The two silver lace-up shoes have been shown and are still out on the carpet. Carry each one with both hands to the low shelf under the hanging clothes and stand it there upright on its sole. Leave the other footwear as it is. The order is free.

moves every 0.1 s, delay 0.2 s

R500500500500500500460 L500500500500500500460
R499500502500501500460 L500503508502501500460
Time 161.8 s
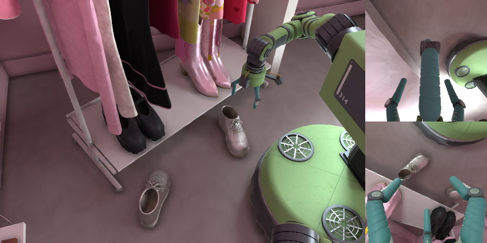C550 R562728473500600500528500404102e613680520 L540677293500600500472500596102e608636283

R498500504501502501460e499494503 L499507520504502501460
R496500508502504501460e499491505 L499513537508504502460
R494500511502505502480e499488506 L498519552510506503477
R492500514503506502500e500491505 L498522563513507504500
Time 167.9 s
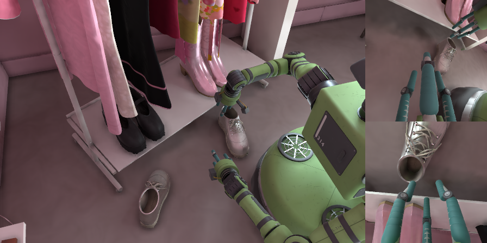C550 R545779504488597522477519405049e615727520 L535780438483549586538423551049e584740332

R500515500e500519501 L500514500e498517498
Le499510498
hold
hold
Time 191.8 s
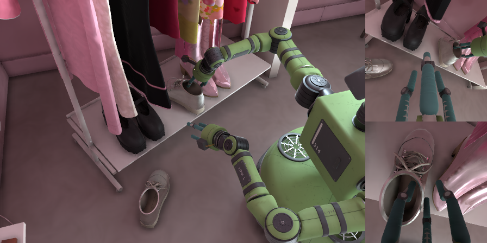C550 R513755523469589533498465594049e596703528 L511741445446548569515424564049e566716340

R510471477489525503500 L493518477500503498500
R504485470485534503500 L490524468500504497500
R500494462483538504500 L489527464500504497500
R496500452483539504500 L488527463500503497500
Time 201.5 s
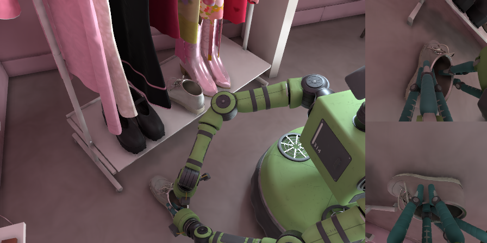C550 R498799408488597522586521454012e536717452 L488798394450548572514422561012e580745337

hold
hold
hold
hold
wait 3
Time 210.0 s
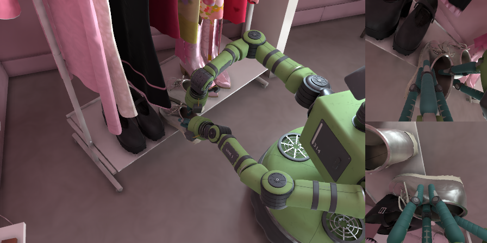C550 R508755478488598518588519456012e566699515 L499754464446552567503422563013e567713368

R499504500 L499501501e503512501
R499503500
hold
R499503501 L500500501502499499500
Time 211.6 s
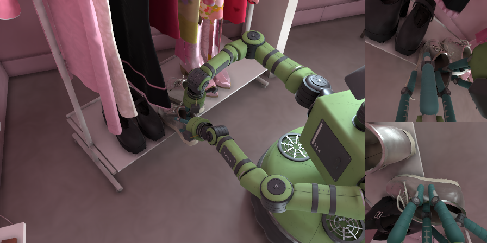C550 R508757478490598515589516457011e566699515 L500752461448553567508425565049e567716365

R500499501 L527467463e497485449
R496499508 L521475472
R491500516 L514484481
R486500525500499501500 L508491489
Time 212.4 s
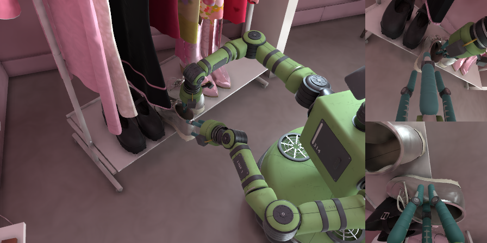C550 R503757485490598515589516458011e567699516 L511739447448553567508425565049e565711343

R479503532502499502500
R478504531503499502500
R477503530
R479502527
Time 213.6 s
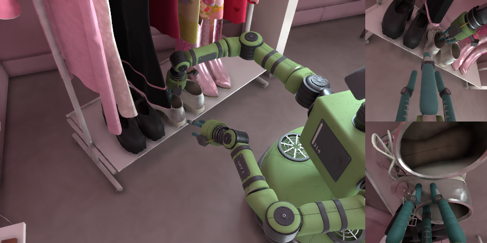C550 R489758505487598517590519461035e564699513 L511738446448553567508425565049e565710342

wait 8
R501501500
hold
hold
R500500500
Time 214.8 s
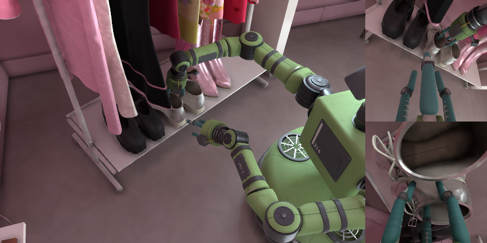C550 R490758505487598517590518461049e564699514 L511738446448553567508425565049e565710342

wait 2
R503490497
R506480494 L501500500
R512467487 L503500498
R518460481 L506500494
R525463473 L513500485
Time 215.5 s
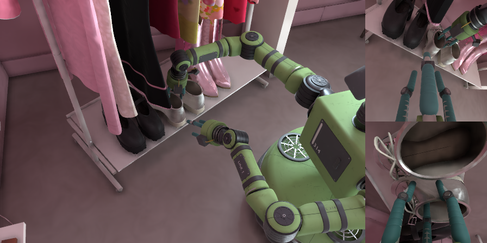C550 R491755504487598517590519461049e565698514 L511738446448553567508425565049e565710342

R530471467 L519499476
R532483465 L524499471
R530491466 L525499471e508500467
R526497470 L523500474
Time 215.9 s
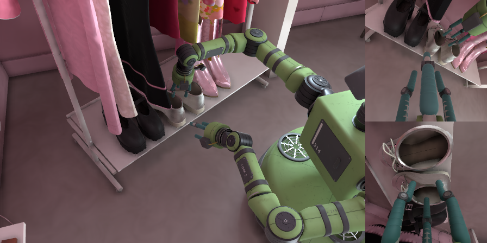C550 R497745497487598517590519461049e568697516 L515738442448553567508425565049e566711337

R521500476 L519501478
R513501485 L512501486
R507501492
L502500497
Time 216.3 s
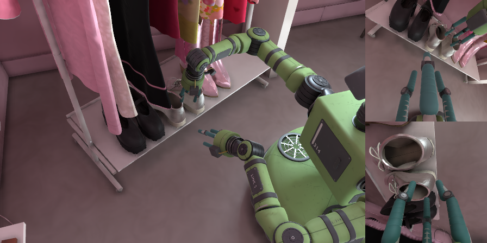C550 R506742487487598517590519461049e570697517 L523738433448553567508425565049e569712326

hold
hold
hold
R507494492500500500540 L502498495500500500540
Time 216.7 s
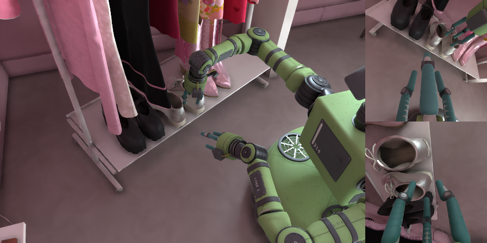C550 R507743485487598517590519461049e570697517 L524738432448553567508425565049e569712325

R514488484500500500540 L503497489500500500540
R521482476500500501540e500492499 L504495484500500500540
R524480473500500500537 L504494482500500500535
R523481473 L505494483
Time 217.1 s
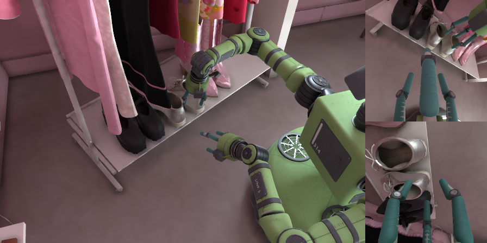C550 R511740481487598517590519461086e570696517 L524737429448553567508425565088e570711323

R521484477 L504495485
R514489484 L503497490
hold
hold
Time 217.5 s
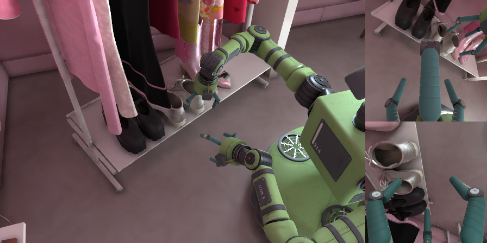C550 R517735475487598517590519461102e569694517 L526736425448553567508425565102e572710319

L500500499
hold
hold
hold
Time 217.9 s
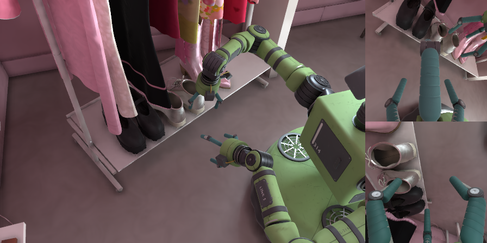C550 R518734473487598517590518461102e568693516 L526735424448553567508425565102e572710318

hold
hold
hold
hold
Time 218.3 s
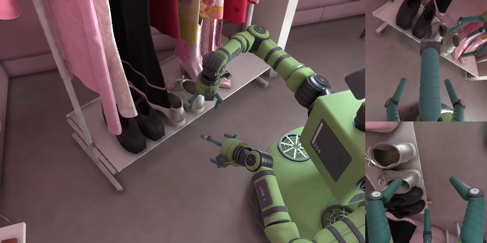C550 R518734473487598517590518461102e568693516 L526735424448553567508425565102e572710318

hold
hold
hold
hold
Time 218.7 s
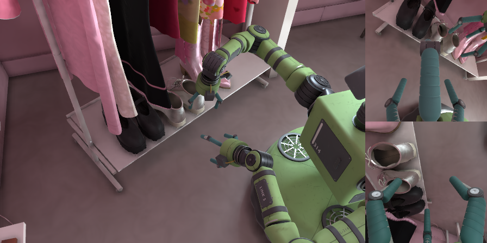C550 R518734473487598517590518461102e568693516 L526735424448553567508425565102e572710318

done
